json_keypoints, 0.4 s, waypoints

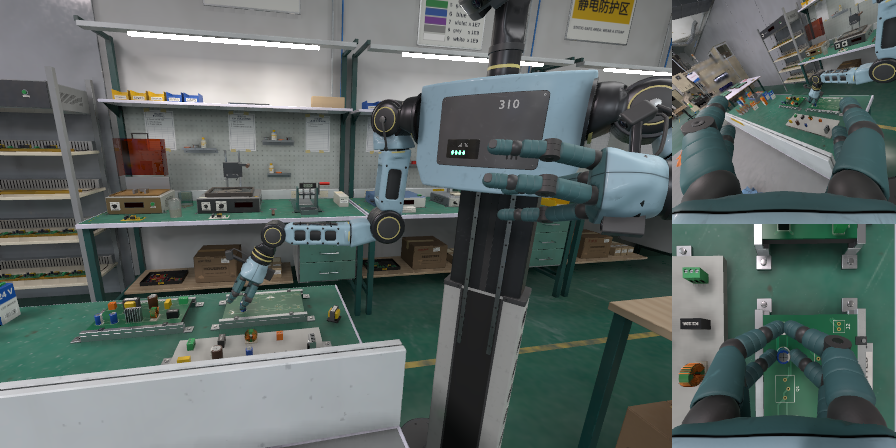R 368 -534 63, 37 -32 -87, -65 -76 0, 0, tips 19 -6 130, 19 7 130, -19 13 131, -19 -15 131. L 404 100 453, 6 -100 -7, -90 -2 -43, 112, tips 19 66 131, 19 -66 131, -19 -66 131, -19 66 131. Base. Camera 826 175 500, -76 -60 -25, -62 78 2
{"right": {"points": [323.2, -496.4, 167.4, 374.4, -526.6, 62.7, 361.5, -541.9, 62.7], "thumb": [18.6, -6.2, 130.3], "index": [18.6, 6.8, 130.1], "middle": [-18.6, 13.2, 131.0], "ring": [-18.6, -14.9, 131.1]}, "left": {"points": [396.7, 219.8, 461.1, 344.6, 98.7, 424.2, 463.4, 101.9, 481.0], "thumb": [18.6, 66.1, 131.0], "index": [18.6, -66.2, 131.0], "middle": [-18.6, -66.2, 131.0], "ring": [-18.6, 66.2, 131.0]}, "base": [0.0, 0.0, 0.000]}

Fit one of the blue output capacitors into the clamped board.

{"right": {"points": [322.7, -495.9, 163.0, 374.1, -525.9, 58.3, 360.8, -541.7, 58.3], "thumb": [18.6, -11.7, 130.8], "index": [18.6, 11.3, 130.7], "middle": [-18.6, 13.2, 130.5], "ring": [-18.6, -14.4, 130.6]}, "left": {"points": [396.8, 219.8, 461.1, 344.7, 98.7, 424.1, 463.5, 102.0, 481.0]}, "base": [-0.1, -0.1, 0.000]}
